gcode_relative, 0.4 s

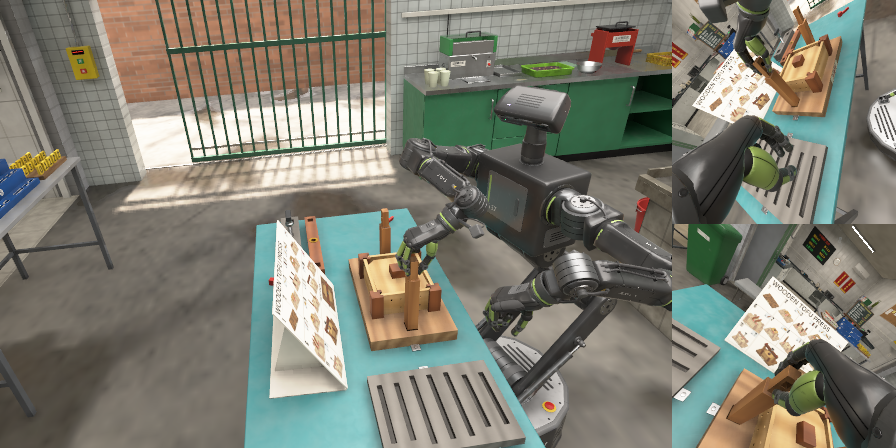R 497 137 225, 21 -5 -98, 94 -27 22, 15, tips 15 30 124, 24 60 126, 6 61 125, -10 43 56, -22 42 51. L 403 381 195, 1 0 -100, -50 87 0, 19, tips 15 -30 125, 24 -64 126, 6 -64 125, -10 -41 66, -22 -39 59. Base. Camera 997 945 903, -30 -82 -49, -92 38 -6

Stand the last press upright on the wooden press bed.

T1 G91 G1 X0.8 Y-0.4 Z-5.9 A0.0 B0.0 C0.0 S0.5
T2 G91 G1 X0.0 Y0.0 Z0.0 A0.0 B0.0 C0.0 S19.3
